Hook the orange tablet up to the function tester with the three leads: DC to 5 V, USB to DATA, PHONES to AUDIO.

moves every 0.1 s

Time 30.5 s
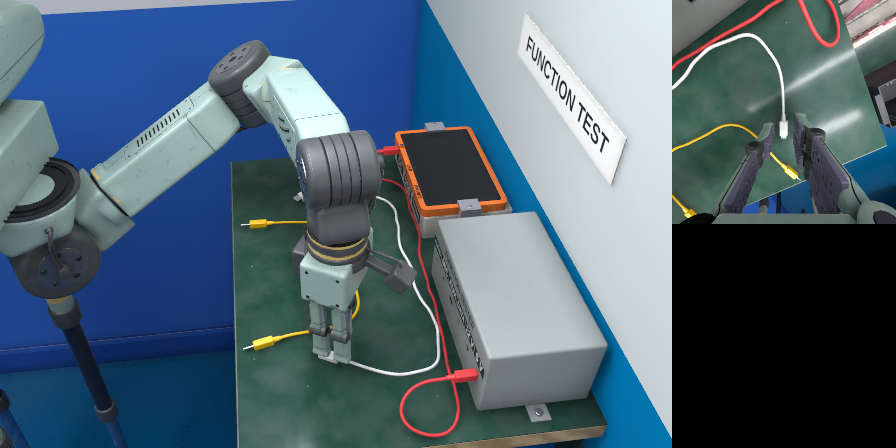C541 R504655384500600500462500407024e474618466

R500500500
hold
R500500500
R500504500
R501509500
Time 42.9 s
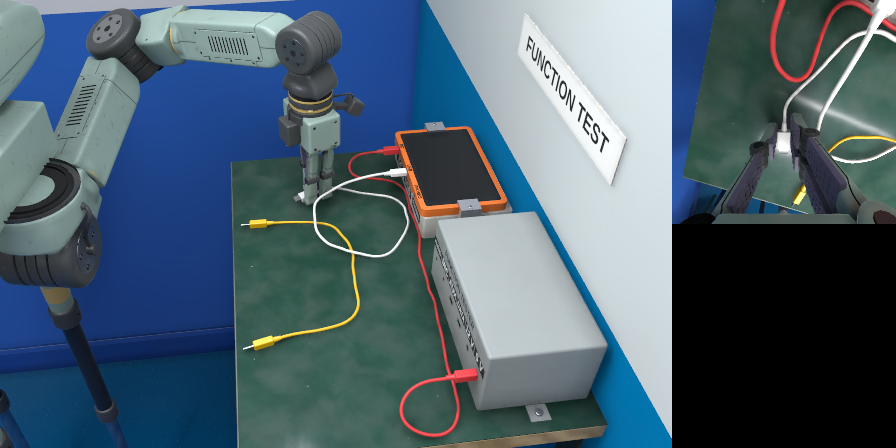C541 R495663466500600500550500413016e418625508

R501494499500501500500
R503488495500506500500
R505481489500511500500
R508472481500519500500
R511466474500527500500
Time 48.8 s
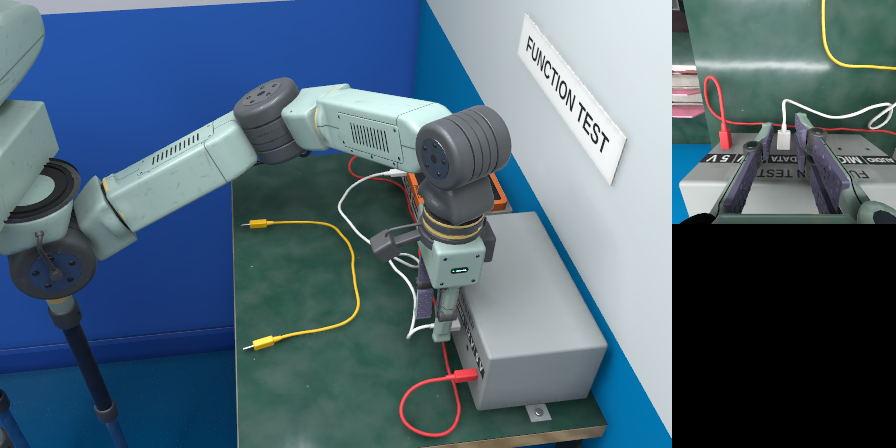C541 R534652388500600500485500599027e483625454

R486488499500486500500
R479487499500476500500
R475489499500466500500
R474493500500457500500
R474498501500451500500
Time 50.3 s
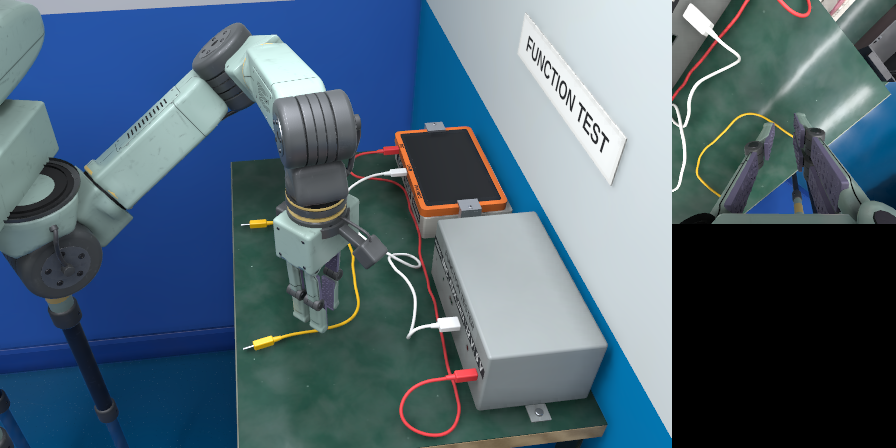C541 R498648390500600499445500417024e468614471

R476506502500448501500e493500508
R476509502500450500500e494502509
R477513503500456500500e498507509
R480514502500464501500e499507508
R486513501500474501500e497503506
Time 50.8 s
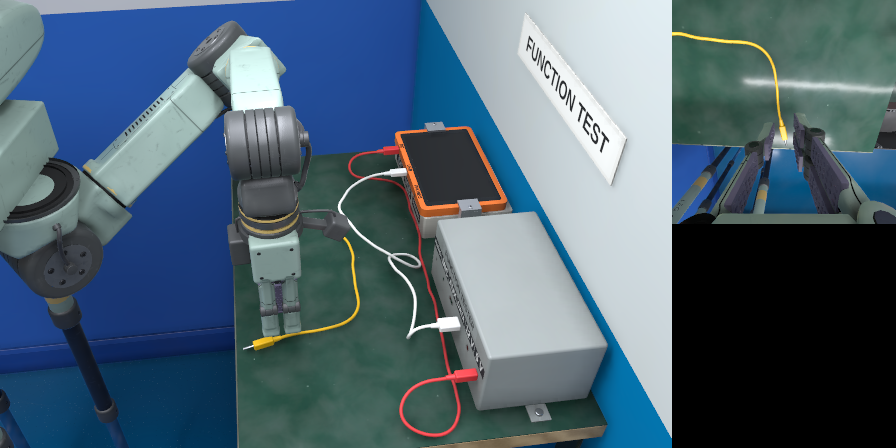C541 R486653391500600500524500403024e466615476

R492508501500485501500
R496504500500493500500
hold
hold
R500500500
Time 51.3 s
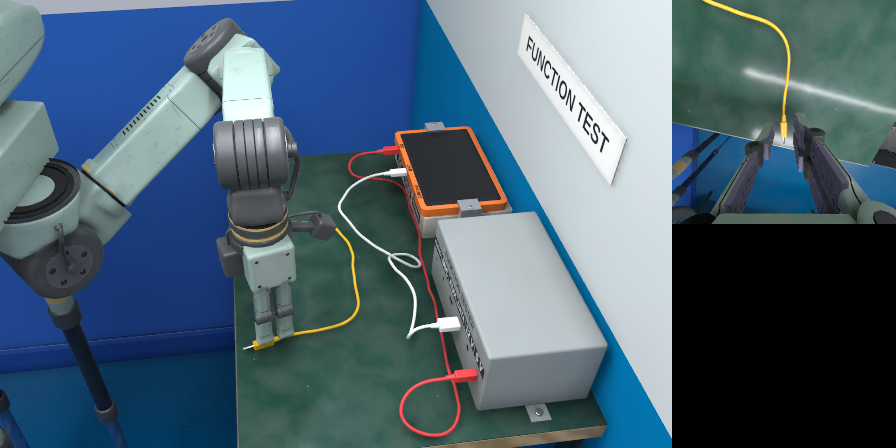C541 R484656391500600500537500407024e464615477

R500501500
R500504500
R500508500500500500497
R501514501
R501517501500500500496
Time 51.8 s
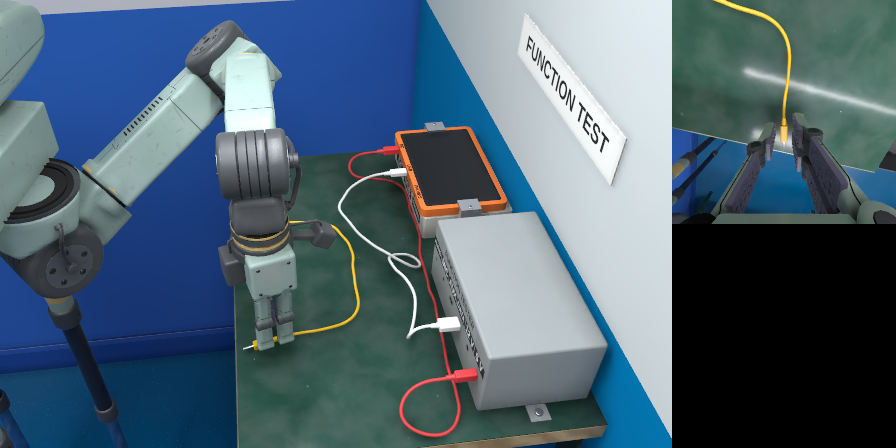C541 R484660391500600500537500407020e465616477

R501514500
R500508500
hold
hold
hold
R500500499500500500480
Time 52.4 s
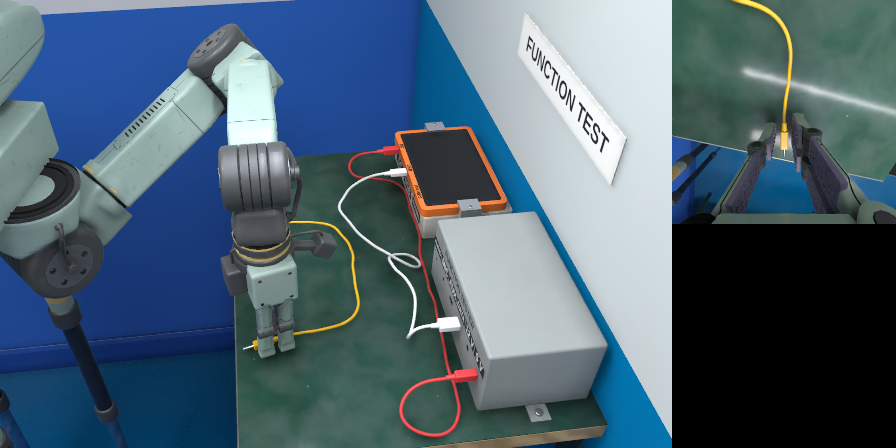C541 R484663391500600500537500407020e465617478

hold
R500500500
hold
hold
hold
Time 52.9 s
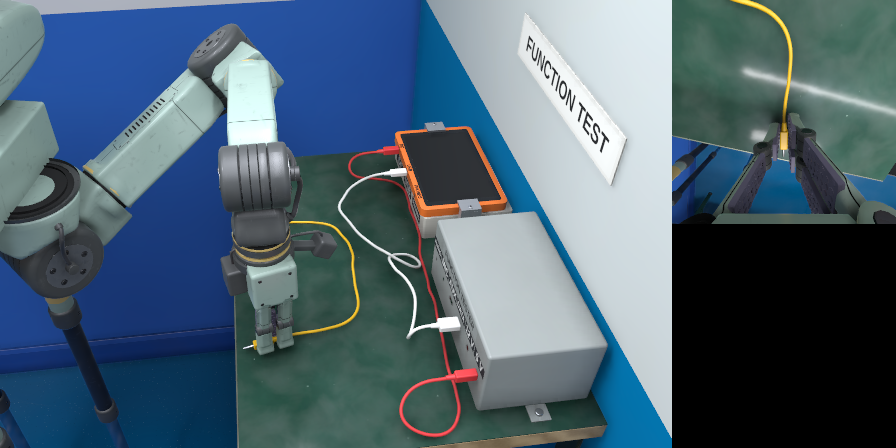C541 R484663391500600500537500407009e465617478

hold
hold
hold
hold
R500498500
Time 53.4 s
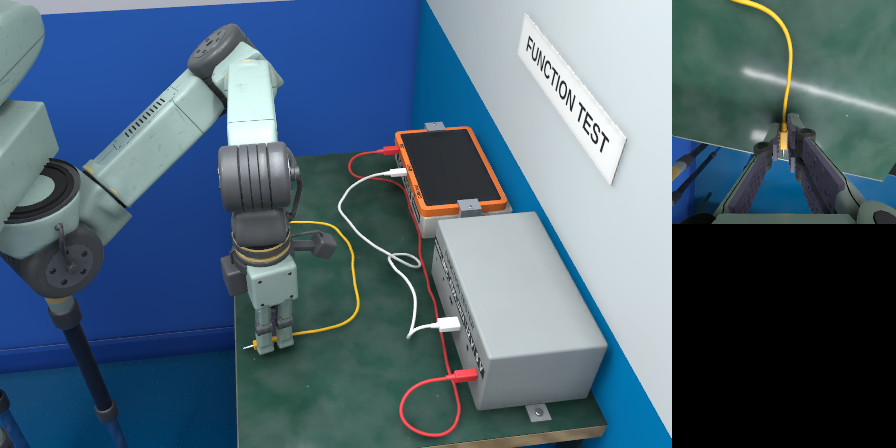C541 R484663391500600500537500407009e465617478

R501495501500502500500
R504489502500508500500
R508483505500516501500
R514476508500527501500
R519471511500537500500
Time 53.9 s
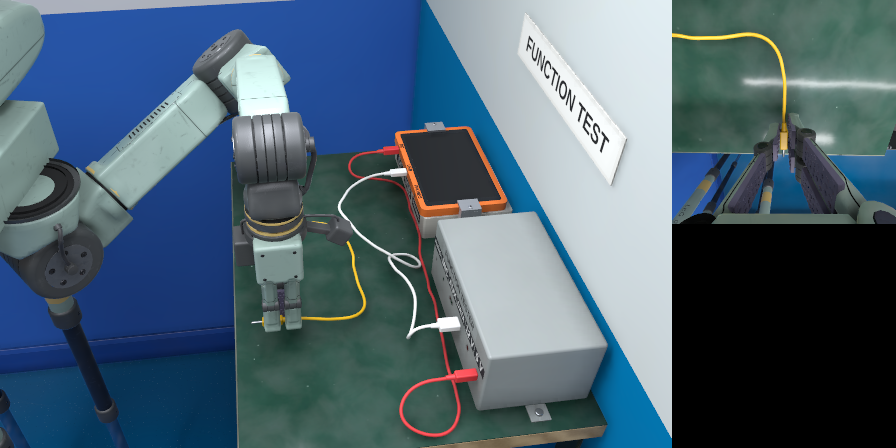C541 R488654394499600499509500400009e467619478

R522470513500544499500e509508496
R524471515501550499500e504501496
R524478515501552500500e500496497
R523485514501552500500e497494499
R522491513500553499500e496494501
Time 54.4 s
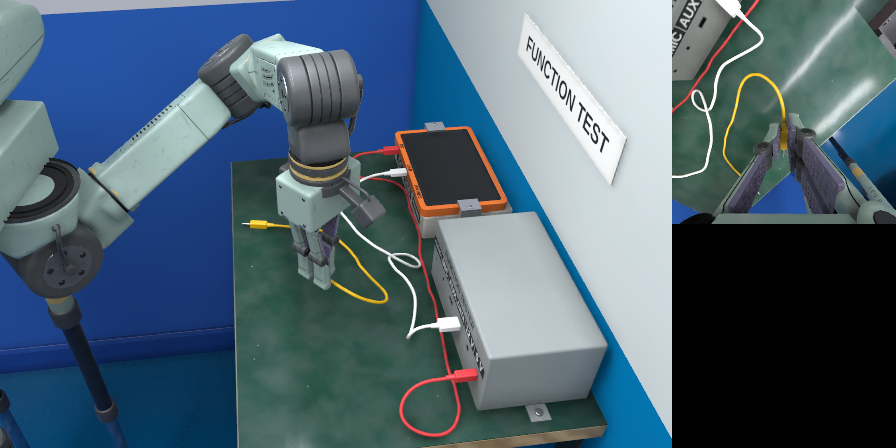C541 R500643401499600500427500431009e469620476

R521496513500554499500e497498502
R521498513500554500500e499501502
R521499513500553500500e498498501
R520500512500553500500e496495501
R520499512500554499500e500499500
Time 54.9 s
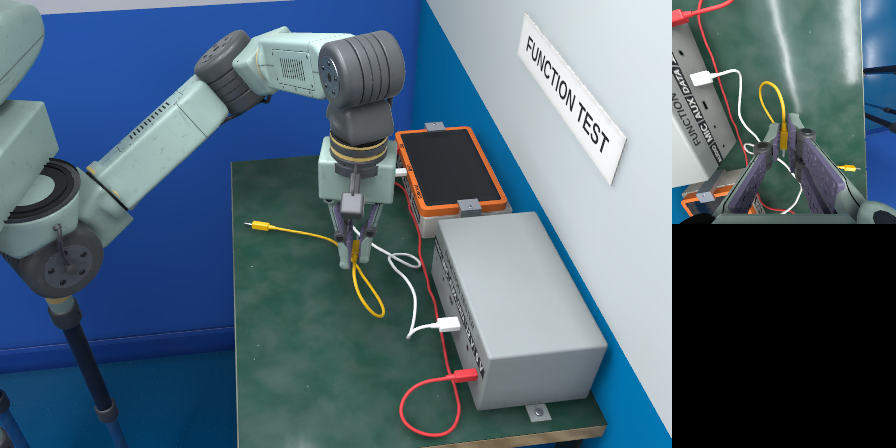C541 R511642408499600500402499521009e467619477

R521499513500555499500e500500500
R521500512500553500500e502502499
R520501512500551500500e500500499
R518504511500547499500e502503500
R515511509500541499500e500502502
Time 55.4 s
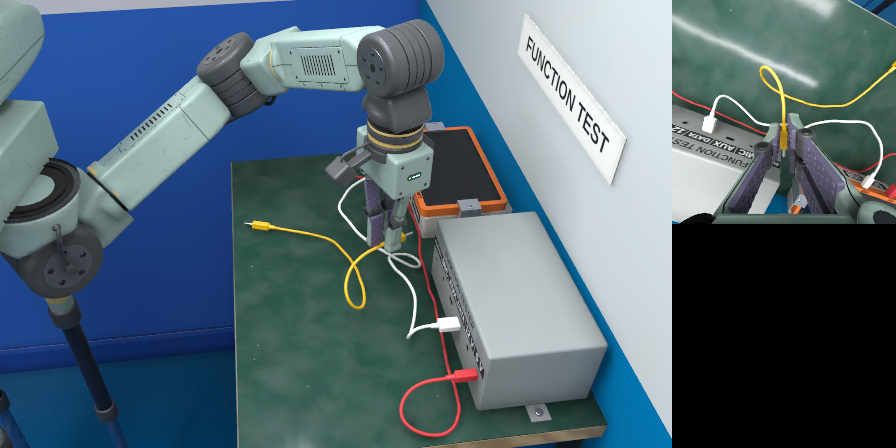C541 R521643414500600500457500590009e468620476

R513519506500534500500e502507503
R509522503500522500500
R506521501500513499500
R503515501500507499500
R501508501
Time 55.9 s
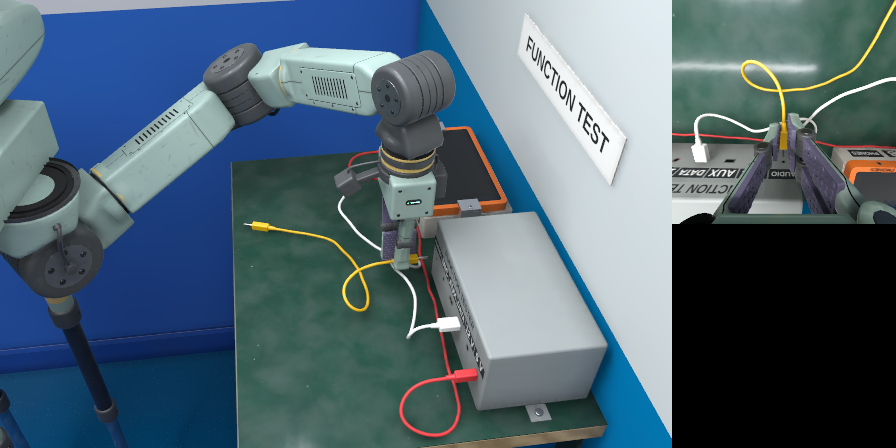C541 R525652416500600500486500599009e469625478

R501504500
hold
hold
hold
R503500501
R506500501
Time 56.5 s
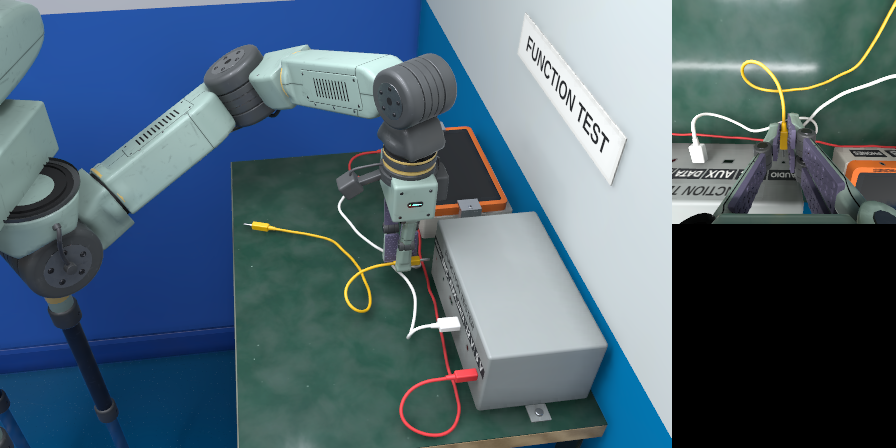C541 R526653416500600500486500599009e470625478

R507500501
R508500500
R509500501
R509500501
R509500501
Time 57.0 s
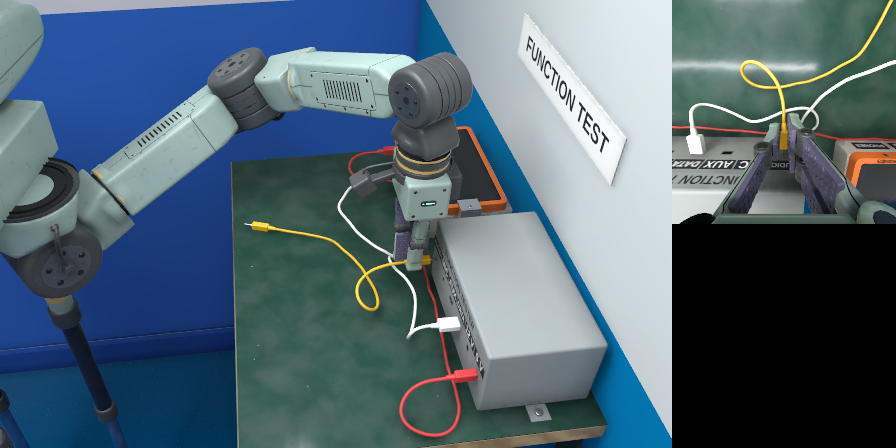C541 R529653416499600500486500599009e471626476

R511501501500500498500
R512501501501500497500
R513501501500500496500
R513501501500500495500
hold
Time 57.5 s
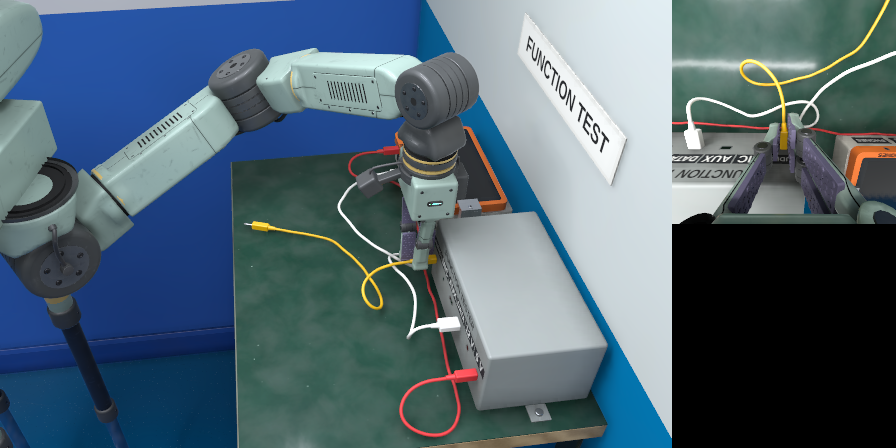C541 R531653416500600501486499599009e472626475

R505500500500500498500
R499500500499500499500
R498500500499500500500
hold
hold
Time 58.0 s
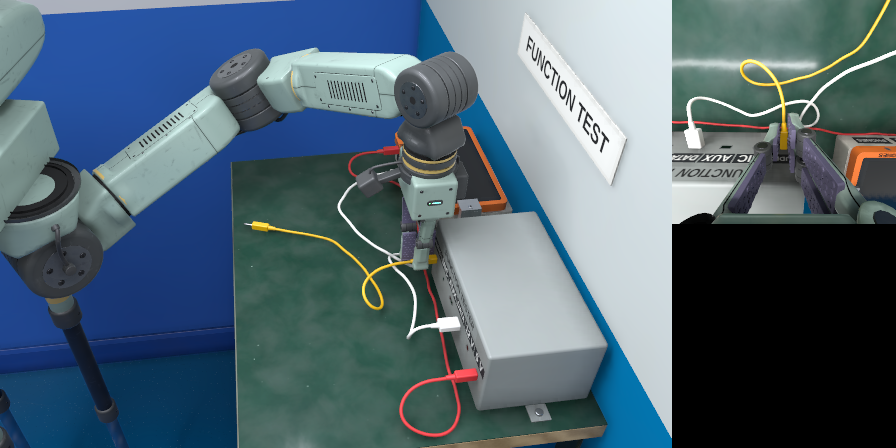C541 R531653417500600500486500599009e472626476

R499500500500500500511
hold
hold
hold
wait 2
R499498499500499500500
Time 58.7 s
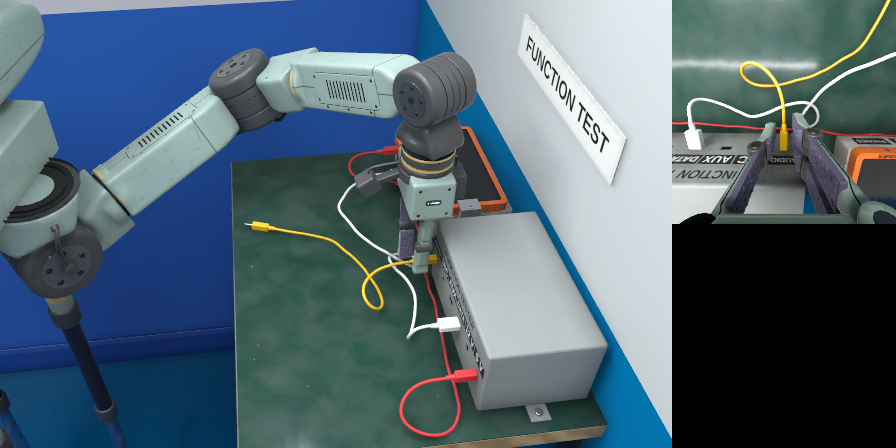C541 R531653416500600500486500599020e472626476

R497495499500498500500
R492490499500495500500
R486487501500489500503
R479487503500480500500
R474489506500470500500
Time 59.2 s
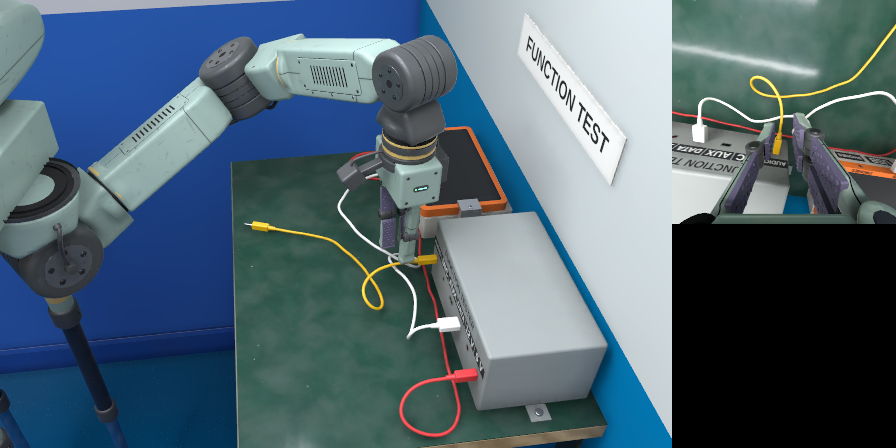C541 R524648417500600500465500594023e468622478

R471494511500462501500
R469497516500454501500e468482521
R469500519500451501500e463481522
R469501520500449500500
R468503520500447500500e465493521
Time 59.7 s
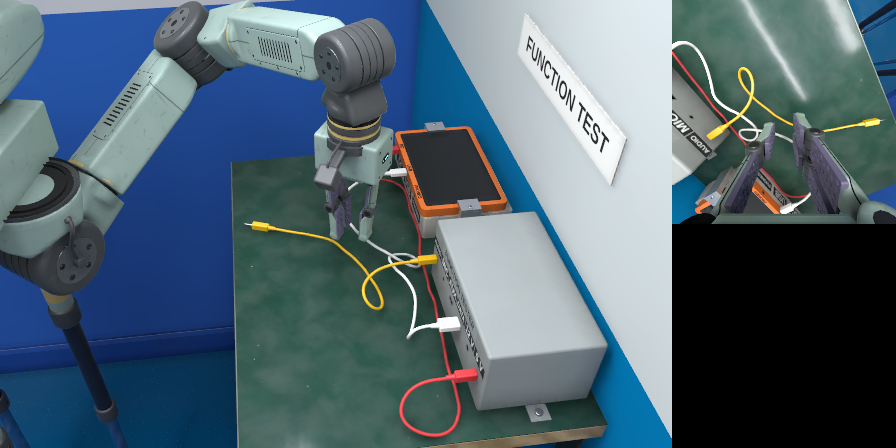C541 R508647426501600500407501536023e452613488

R469503520500448501500e469500520
R469503521499448501500e472505520
R470501521500449501500e475509520
R469502521500448501500e476513520
R471504520500449501500e475512518
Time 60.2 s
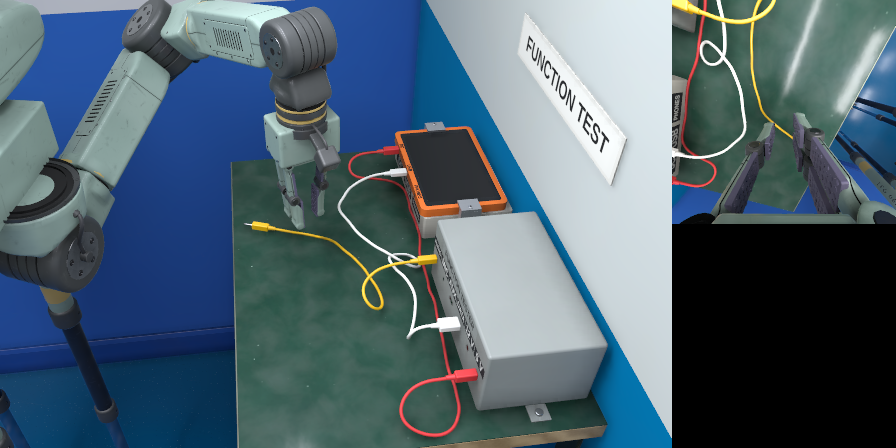C541 R492648436500600500416500446023e436616499

R471507520500450500500e471511517
R472510518500455500500e470509515
R476513515500462501500e470506512
R482514512500469501500
R488512509500479501500
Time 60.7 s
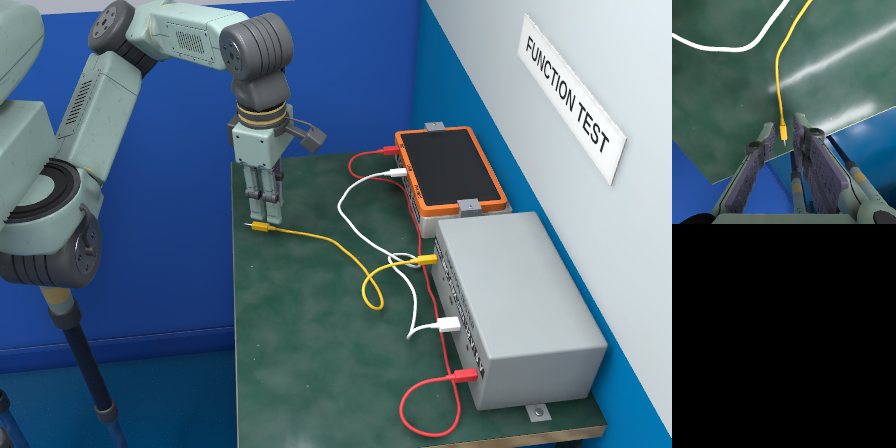C541 R479654444500600500470500404023e421620506

R493508505500489501500
R497504502500495500500
hold
hold
R500504500
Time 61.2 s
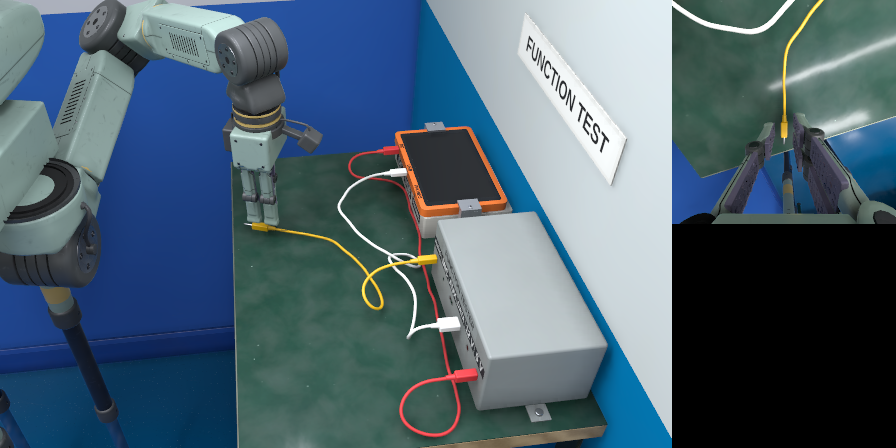C541 R478656445500600500477500403023e417620506

R500509500500500500497
R500514500500500500497
R501516500
R501513500
R500508500
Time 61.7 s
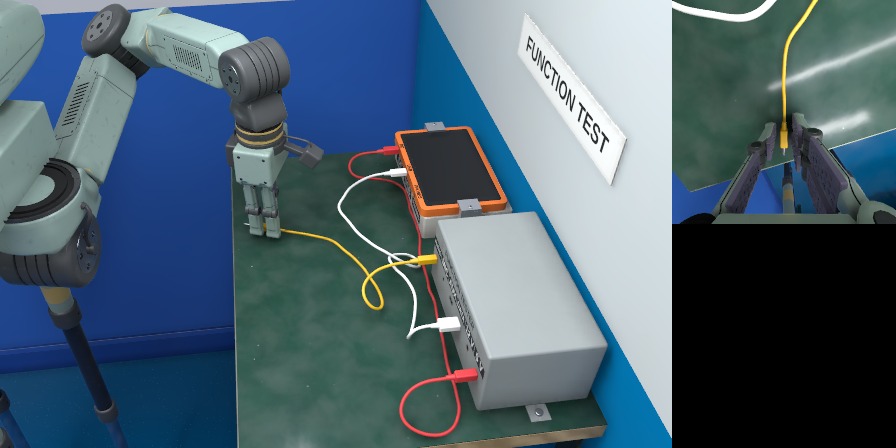C541 R478662445500600500477500403020e417622508

R500504500
hold
hold
R500500500500500500480
hold
hold
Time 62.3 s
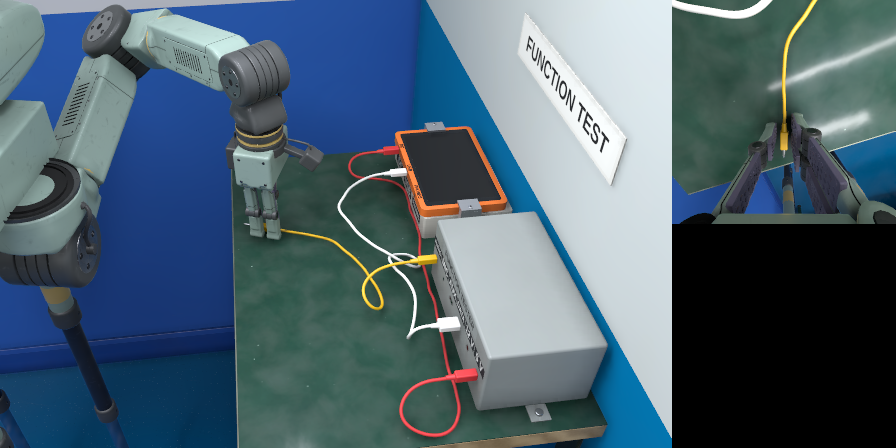C541 R478663445500600500477500403015e417623508

hold
hold
hold
hold
hold
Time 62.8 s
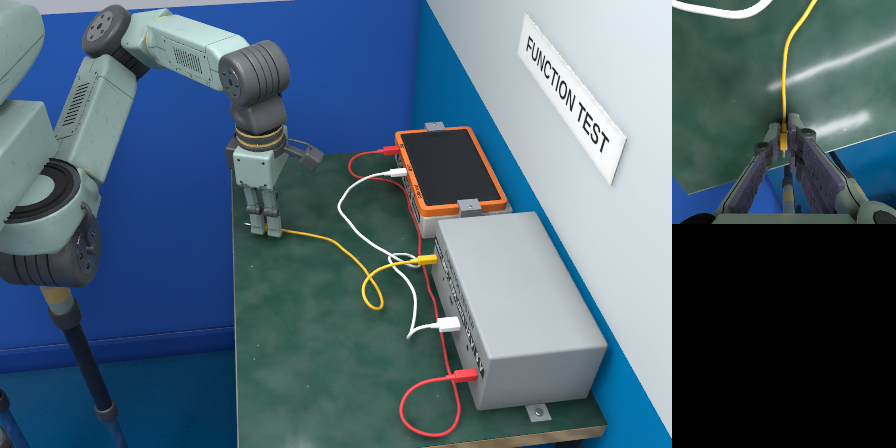C541 R478663445500600500477500403009e417623508

hold
hold
R500497500
R502494500500502500500
R506487501500509500500
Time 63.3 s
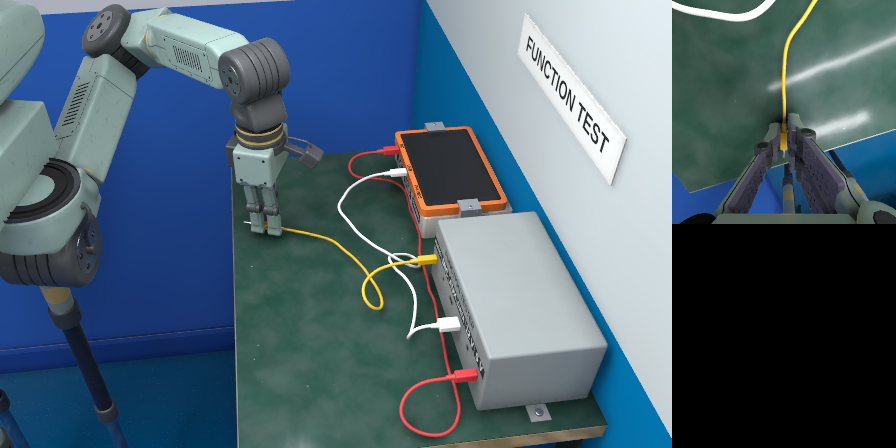C541 R479662445500600500476500403009e417623508

R511480501500518500500
R519472502500530500500
R525467502500540500500e530497491
R530468503500548500500e528490487
R531472503501553500500e524487486
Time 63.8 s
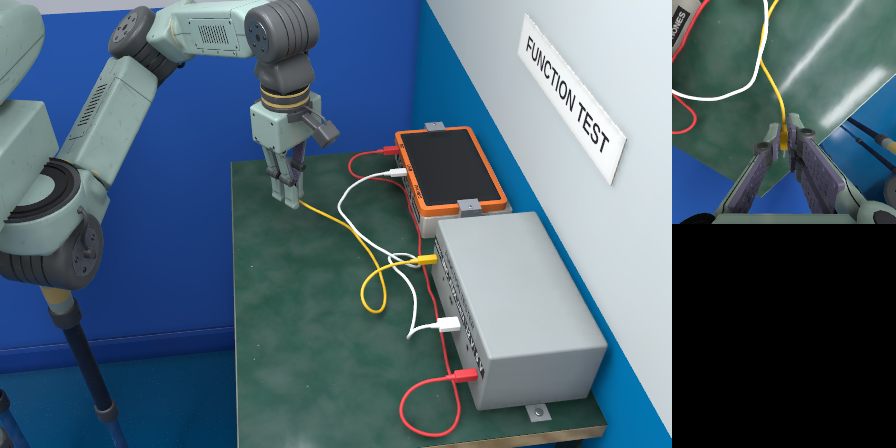C541 R489648446500600499427499432009e429622504

R529481503501555500500e522492488
R528490503500555499500e520496490
R528495503500556499500e518499491
R527497503500556499500e517499491
R526499502500556499500e519501491
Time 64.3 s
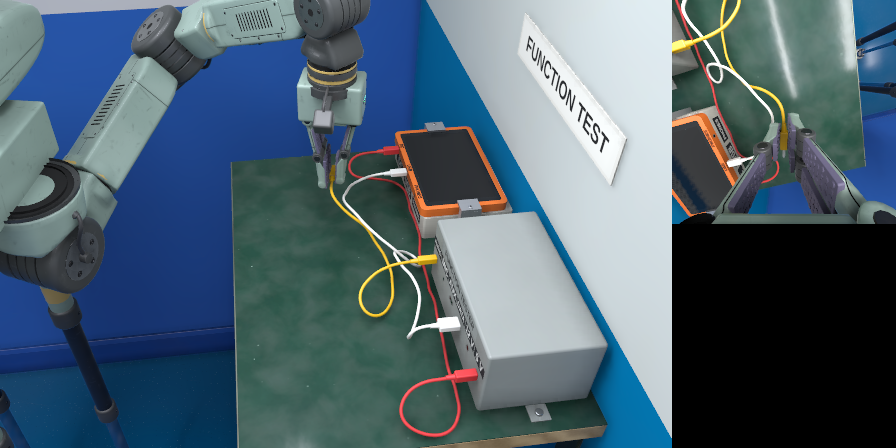C541 R504642448500600500403500524009e440619499

R527499503500556500500e517498490
R526501503500555500500e518502491
R524503503500551499500e514500492
R521511502500544499500e512505495
R517517502500535499500e510510499
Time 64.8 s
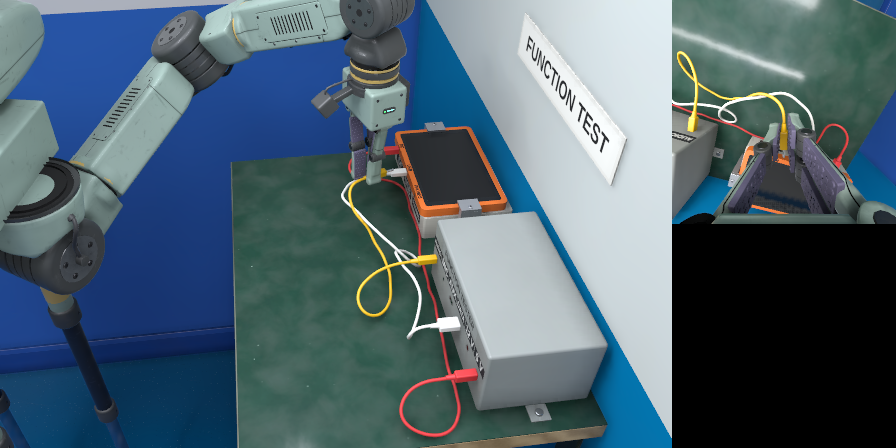C541 R517643449499600500462500592009e449620494

R511522501500523499500e504509502
R507522500500513499500e497502503
R504517500500507500500e497500502
R502509501500503500500
R500504501
